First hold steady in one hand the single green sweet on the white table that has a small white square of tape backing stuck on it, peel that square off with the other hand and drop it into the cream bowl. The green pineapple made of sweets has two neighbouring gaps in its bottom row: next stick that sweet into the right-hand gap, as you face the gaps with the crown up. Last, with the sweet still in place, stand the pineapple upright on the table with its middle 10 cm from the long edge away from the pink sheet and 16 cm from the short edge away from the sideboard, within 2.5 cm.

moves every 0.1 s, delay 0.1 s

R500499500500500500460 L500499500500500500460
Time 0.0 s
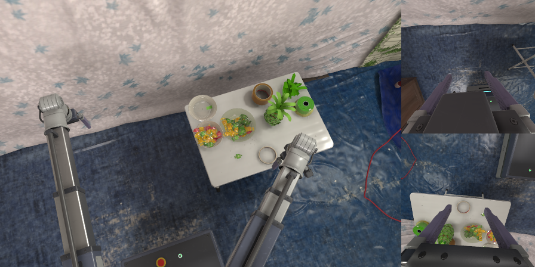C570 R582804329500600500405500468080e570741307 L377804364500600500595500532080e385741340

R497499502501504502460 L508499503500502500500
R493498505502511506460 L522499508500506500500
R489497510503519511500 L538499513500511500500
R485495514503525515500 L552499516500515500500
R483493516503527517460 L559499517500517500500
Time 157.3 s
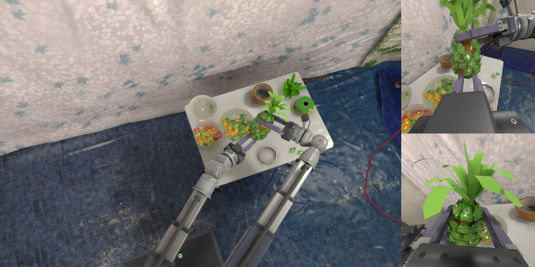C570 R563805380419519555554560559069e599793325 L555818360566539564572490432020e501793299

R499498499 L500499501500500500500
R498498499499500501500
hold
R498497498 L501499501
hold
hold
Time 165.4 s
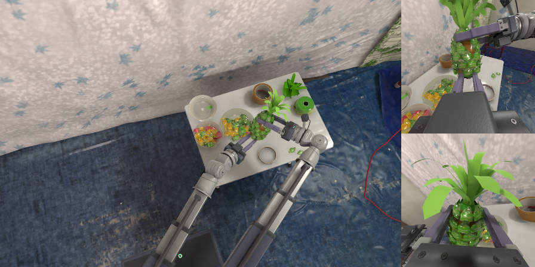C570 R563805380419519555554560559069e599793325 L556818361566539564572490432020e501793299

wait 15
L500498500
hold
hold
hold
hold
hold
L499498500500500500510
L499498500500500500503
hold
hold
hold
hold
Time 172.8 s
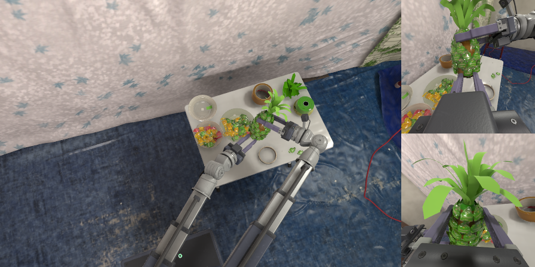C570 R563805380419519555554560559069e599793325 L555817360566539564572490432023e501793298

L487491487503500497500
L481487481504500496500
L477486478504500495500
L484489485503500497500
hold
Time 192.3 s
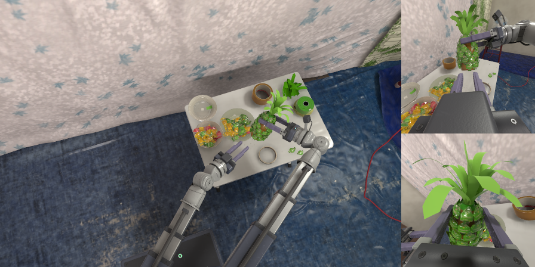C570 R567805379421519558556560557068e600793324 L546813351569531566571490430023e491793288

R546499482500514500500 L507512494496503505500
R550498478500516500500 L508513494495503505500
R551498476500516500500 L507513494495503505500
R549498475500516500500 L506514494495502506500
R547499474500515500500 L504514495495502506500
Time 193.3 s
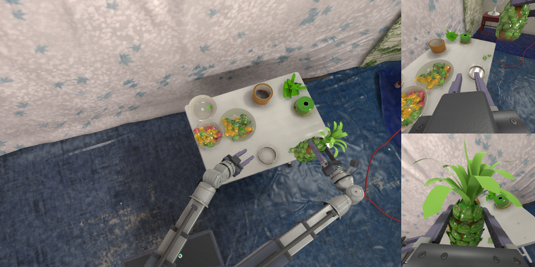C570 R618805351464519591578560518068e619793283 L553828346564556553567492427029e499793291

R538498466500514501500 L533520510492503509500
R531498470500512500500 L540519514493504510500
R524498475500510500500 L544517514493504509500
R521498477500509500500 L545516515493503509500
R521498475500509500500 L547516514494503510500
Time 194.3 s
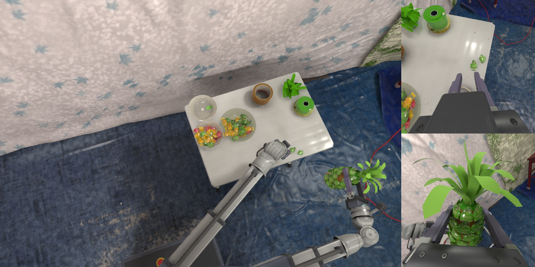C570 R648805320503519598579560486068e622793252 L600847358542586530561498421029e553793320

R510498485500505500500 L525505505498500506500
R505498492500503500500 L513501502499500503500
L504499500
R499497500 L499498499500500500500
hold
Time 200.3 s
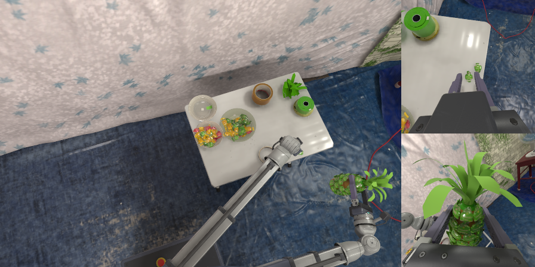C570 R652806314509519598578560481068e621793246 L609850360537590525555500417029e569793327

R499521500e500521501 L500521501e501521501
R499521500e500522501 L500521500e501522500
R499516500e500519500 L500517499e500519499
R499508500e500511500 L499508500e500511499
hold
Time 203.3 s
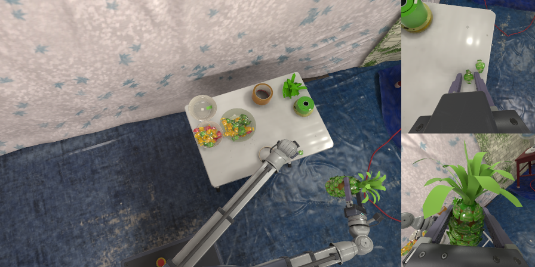C570 R652817314509519598578560481068e621805246 L609861360537590525555500417029e569805327

hold
L499498500500500500496
L499498500500500500496
L499498500500500500496
L500498500500500499496
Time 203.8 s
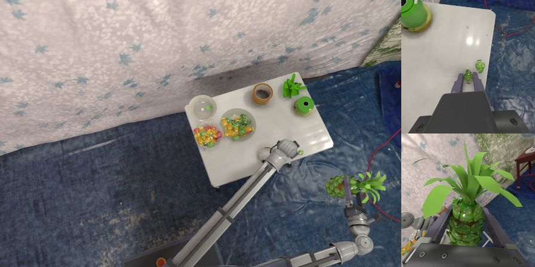C570 R652817314509519598578560481068e621805246 L609861360537590525555500417021e569805327

hold
L499498500500500500496
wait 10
R499497500 L500497500
R499491500e500493500 L500492500e501493500
R499483500e500485500 L499483500e500485500
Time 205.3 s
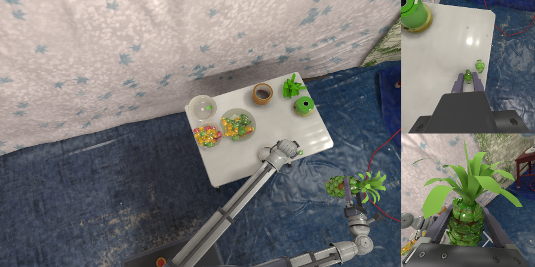C570 R652817314509519598578560481068e621805246 L609861360537590525555500417021e569805327

R499476500e500480500 L499476500e499480500
R499474500e500478500 L499474500e500478500
R499477500e500479500 L500478500e501479500
R500484500e501486500 L500484500e501486501
hold
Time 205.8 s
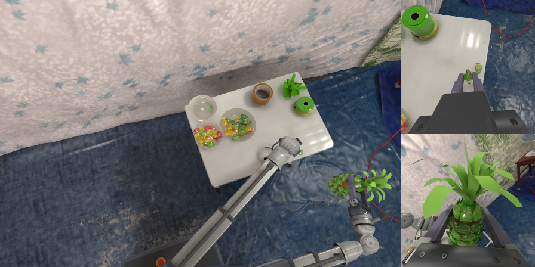C570 R651806314509518598578560481068e621794246 L609851360537590525555500417021e569794327

hold
hold
hold
hold
hold
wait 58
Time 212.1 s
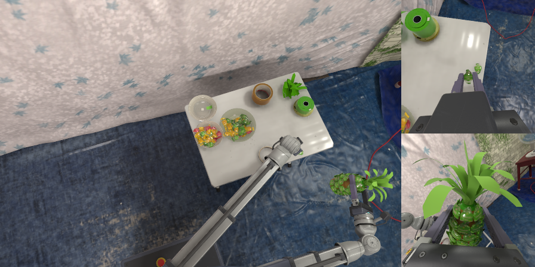C570 R652805314509519598578560481068e622793246 L609849360537590525555500417021e569793327

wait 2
R494498506500499500500 L489494497501502495500
R489498512500498500500 L478488494503505490500
R483497518500496499500 L466481492506506485500
R480498521500495499500 L460475490508506483500
R479498522500495500500 L457471489509504482500
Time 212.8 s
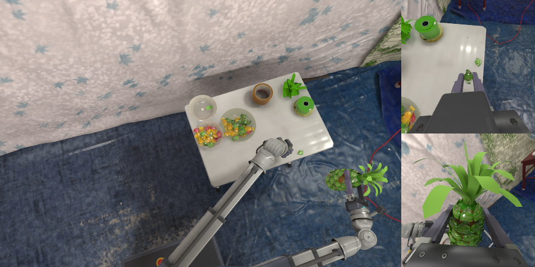C570 R647805320505518598579560485068e620793250 L599844358553581527549497413021e553793323

R480498520500496500500 L457470490509502483500
R481498519500496499500 L458470491510501485500
R482498517500496499500 L458470492511500487500
R482498517500496500500 L456469492511498487500
R481498517500496500500 L455469492511496488500
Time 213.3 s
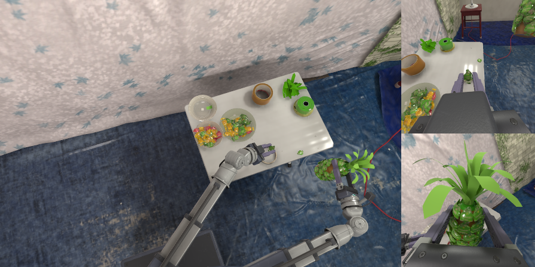C570 R636805331498518598580559491068e615793259 L576829352573556538546500411021e519793309

R481498516500496499500 L454470492511495489500
R479498516500496499500 L454471492511494490500
R473498521500494499500 L456471493512493491500
R466498526500493499500 L460471494512493491500
R461498529500492499500 L473475498509494493500
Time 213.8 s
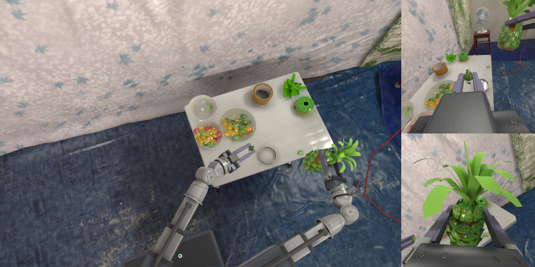C570 R624805342489518598582558499068e610793267 L551814348576532556556509418021e493793293

R457498529500492499500 L488481502507496495500
R453498529500491499500 L499486506506497496500
R451498528500491499500 L504488507504498497500
R451498526500491499500 L507489507504498497500
R451498523500491499500 L506489506504498497500
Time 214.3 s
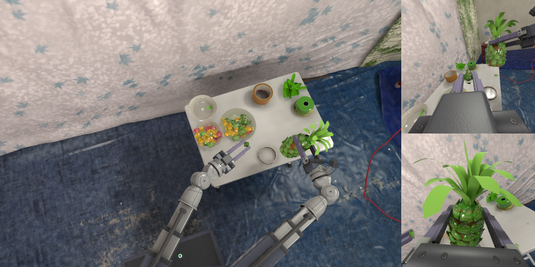C570 R599805358474518595582556512068e598793281 L547805350575519564562513423021e488793288

R450498521501491499500 L506490506504498498500
R448498521501491499500 L505490506504498498500
R449498518501491499500 L504490507503498497500
R451498515501491499500 L504491506503498498500
R459498511500492499500 L503492505503498498500
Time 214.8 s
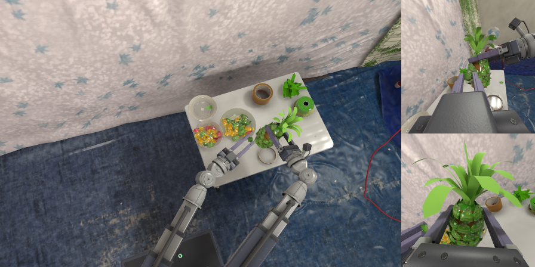C570 R572805369459518589580554526068e583793293 L551801354573512568566515426021e492793290

R470499508500495499500 L502494503
R485499503
R495498500500499500500 L500498500
hold
hold
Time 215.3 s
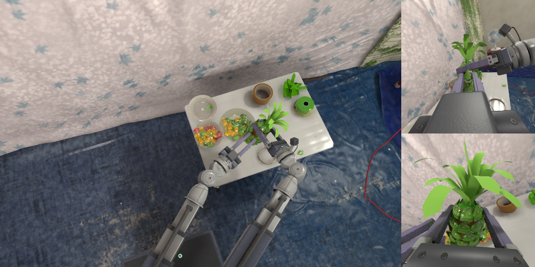C570 R562805372453518587579553531068e576793297 L552799355572509569567516428021e494793290

hold
hold
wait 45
R499498500498500503500 L502498502502500501500
R499498500496500507500 L505498504503500502500
R499498500496500508500 L506499506502501503500
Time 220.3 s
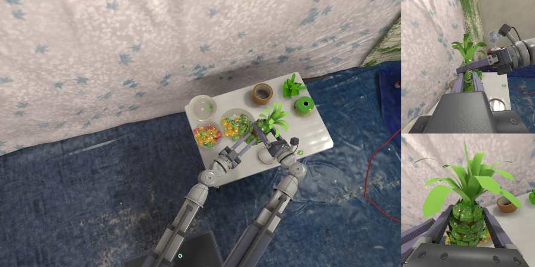C570 R561805372453518586578555531068e576793298 L552799355572509569567517428021e494793291

R499498500496500507500 L505500506502502502500
R499498499497500505500 L503501505500501502500
L502502504
L501502502499500501500
L501501502499500501500
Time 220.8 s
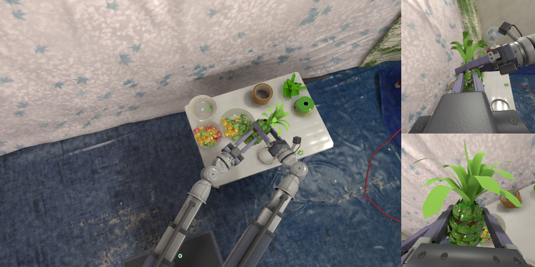C570 R561805372451518585571565527068e577793298 L555800358573511568565521427021e497793294

L500500501
L500500501
hold
hold
hold
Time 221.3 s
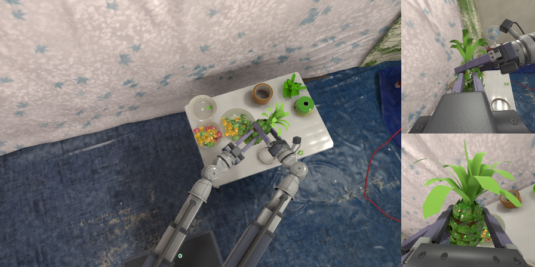C570 R561805372451518585572564527068e577793298 L555801359573512568565521427021e497793295

hold
hold
hold
hold
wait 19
L500500500
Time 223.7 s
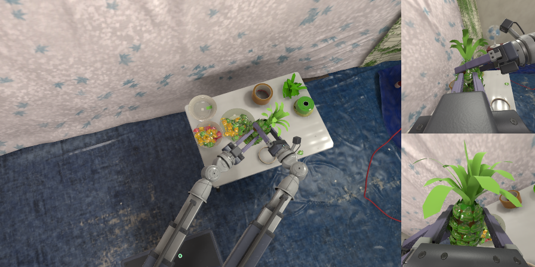C570 R561805372451518585572564528068e577793298 L555801359573512568565521427020e497793295

hold
L500500501500499501500
hold
L500499500499500500500
hold
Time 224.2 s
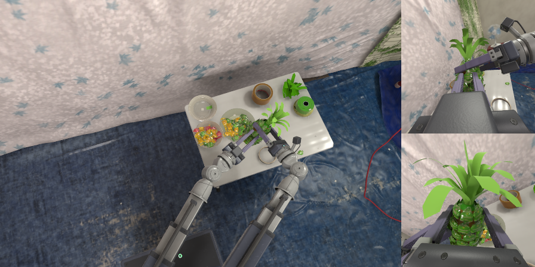C570 R561805372451518585572564528068e577793298 L555801359572512569565522428021e498793295

hold
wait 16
L500499500500500500510
L500499500500500500504
hold
hold
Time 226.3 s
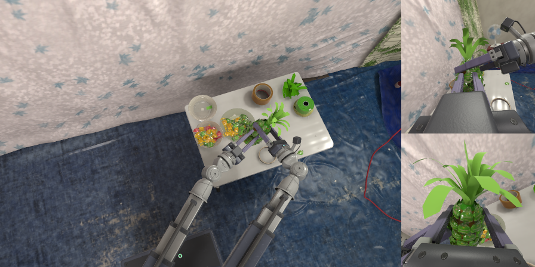C570 R562805372451518585571564528068e577793298 L556801359572512568565521427020e498793295

hold
hold
hold
hold
hold
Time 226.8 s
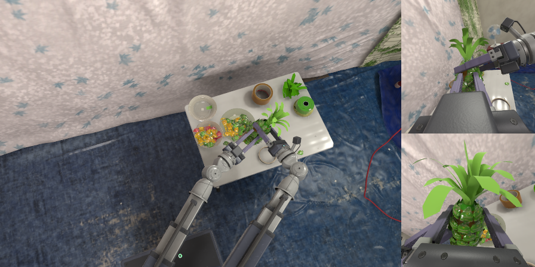C570 R561805372451518585571565527068e577793298 L556801359572513568565521427024e498793295

hold
hold
hold
hold
hold
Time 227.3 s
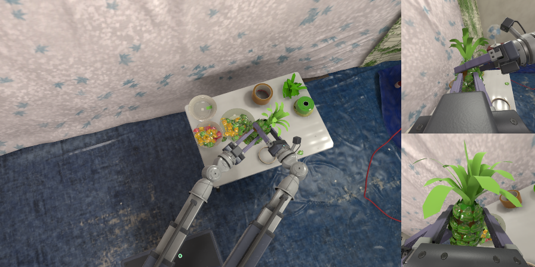C570 R561805372451518585571565527068e577793298 L556801359572513568565521427024e498793295

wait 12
L499498499
L498497498
L498496497501500499500
L497495497501501499500
L496494496502501499500
L495493495502501498500
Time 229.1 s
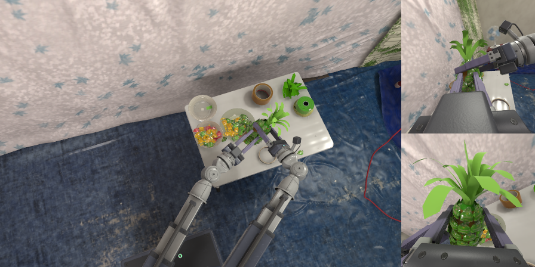C570 R561805372451518585571565527068e577793298 L555800358573511568565521427024e497793294

L495492494502501497500
L495492494
L497495496501500499500
hold
hold
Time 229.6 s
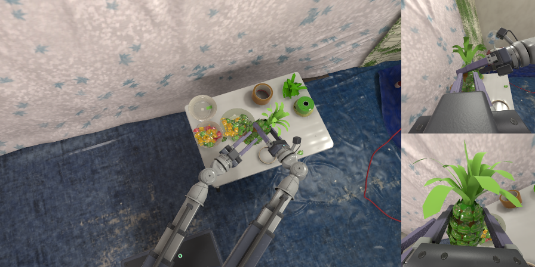C570 R561805372451518585571565527068e577793298 L553798356573507568565521427024e494793292

hold
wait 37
L498498501
L494499507499501499500
L491500513498502500500
L495502511499499502500
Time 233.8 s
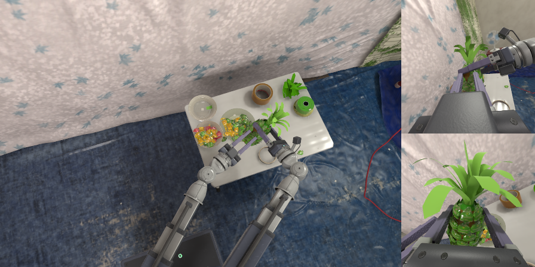C570 R561805372451518585571565527068e577793298 L552798358574507567564520426024e494793293

L501503505500497503500
L503502502500497502500
L501501502
L500500501500500501500
L500500501
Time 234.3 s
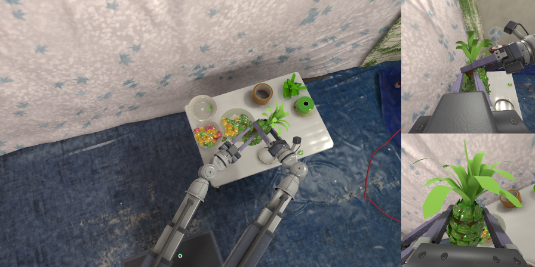C570 R561805372451518585571565527068e577793298 L552799361572509569566522428024e495793295

hold
hold
hold
hold
hold
hold
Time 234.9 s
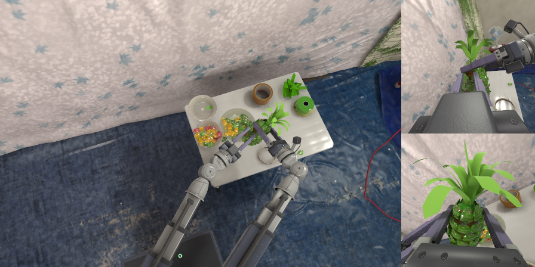C570 R561805372451518585571565527068e577793298 L552800361572510569566522428024e495793296

hold
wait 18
L500499501499500500500
L500499502499501499500
L500499502499502499500
L500498502499503499500
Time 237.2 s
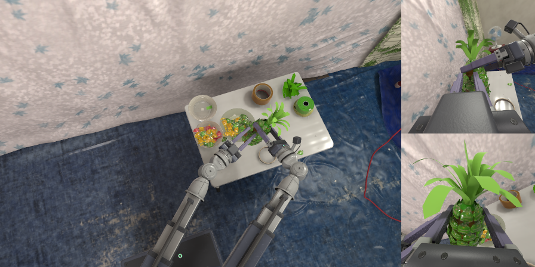C570 R562805372451518586571564527068e577793298 L552800361573510568565521427025e495793297

L500498501499502499500
hold
hold
hold
hold
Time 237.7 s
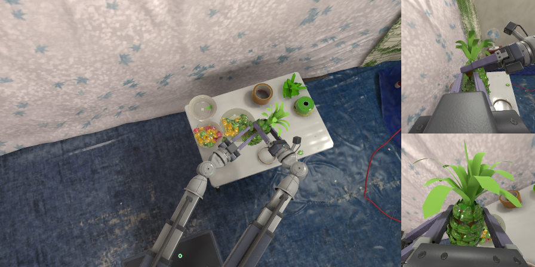C570 R561805372451518585571565527068e577793298 L552800362575510566564519425025e494793298

hold
hold
hold
hold
hold
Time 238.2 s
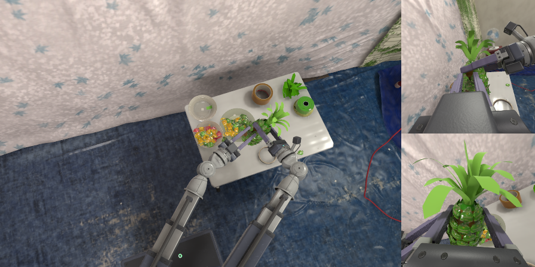C570 R561805372451518585571565527068e577793298 L552800362575510566564519425025e494793298

hold
hold
hold
L499499500
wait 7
L499498501499501499500
L499498501499502499500
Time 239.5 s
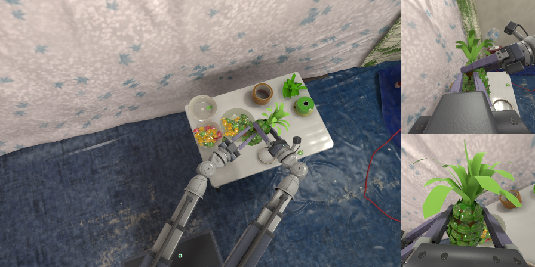C570 R561805372451518585571564527068e577793298 L552800362575510566564519425024e494793298

L499499501499502499500
L499499501498502499500
L498499502499502499500
hold
hold
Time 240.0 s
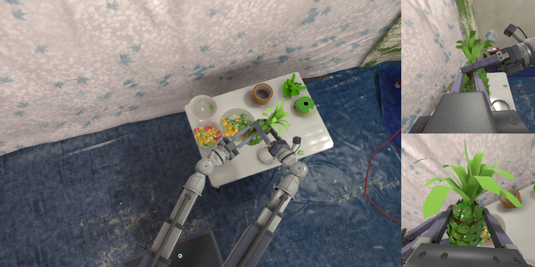C570 R561805372451518585571564527068e577793298 L552799362577510563561516422025e492793301

L500499500500500500500
hold
hold
hold
L499498500
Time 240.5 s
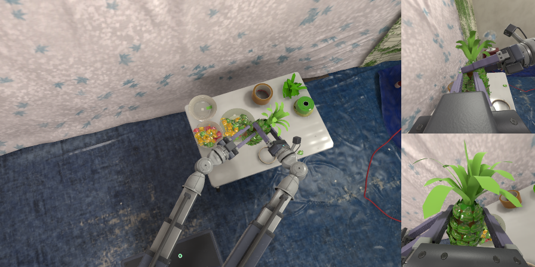C570 R561805372451518586571564527068e577793298 L552799362578510562561516422025e492793301

hold
hold
hold
hold
hold
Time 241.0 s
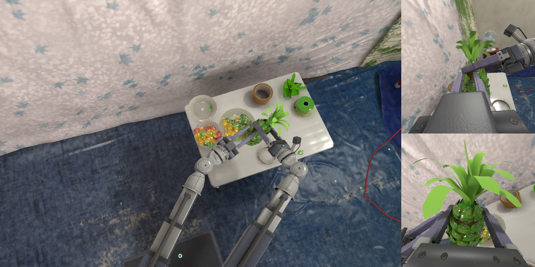C570 R561805372451518585571565527068e577793298 L552799362578509562561516422025e492793301

hold
hold
hold
hold
hold
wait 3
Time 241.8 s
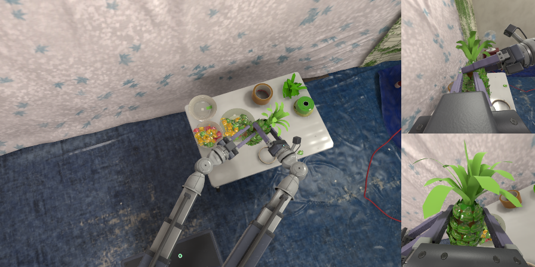C570 R561805372451518585571565527068e577793298 L552799362578509562561516422025e492793301

L500499500
L500499499500499501500
L500499500
R499498499
hold
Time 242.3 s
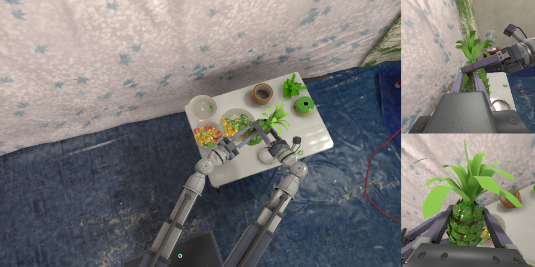C570 R561805372451518585571565527068e577793298 L552799362577510563561517423025e492793300

L500499500
hold
R499498499500499501500
hold
hold
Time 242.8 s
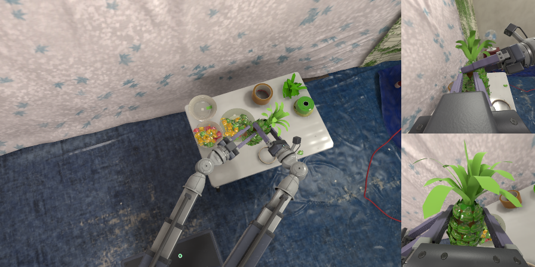C570 R561805372451518585571564528068e577793298 L552800362577510563561516423024e493793300

R499498499
hold
hold
hold
hold
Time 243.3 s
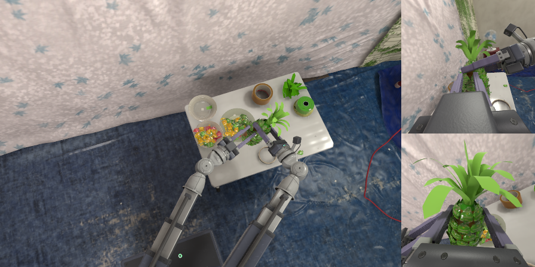C570 R561805372451518585571564528068e577793298 L552799362577510563561516423024e492793300

hold
hold
hold
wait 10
R498498499
L500499501
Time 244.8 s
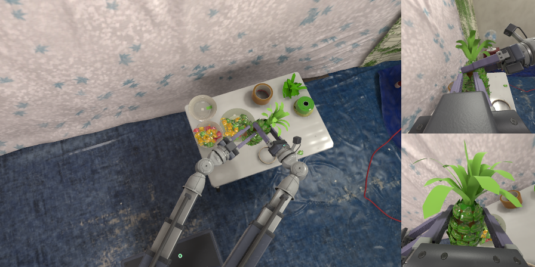C570 R561805372451517585571565528068e577793298 L552799362577510563561516423024e492793300

R498498498 L501500501500499501500
R498498498499500502500 L501500501
hold
hold
hold
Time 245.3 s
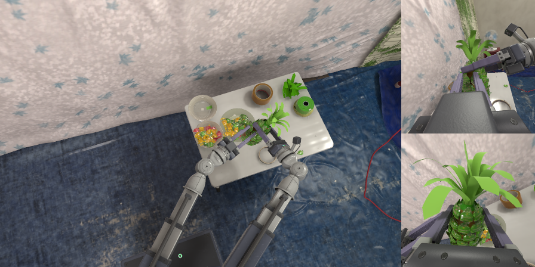C570 R561804372451517585571565528068e577793298 L552799362577510564562516423024e493793300

hold
hold
hold
hold
hold
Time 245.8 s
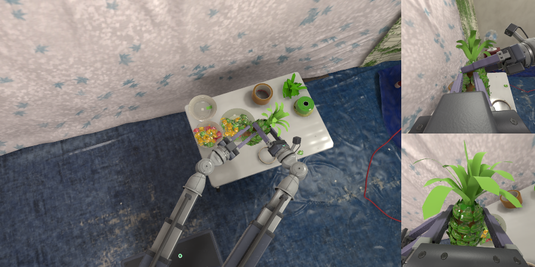C570 R561804372451517585571565528068e577793298 L552799362577510564562516423024e493793300

hold
hold
hold
hold
hold
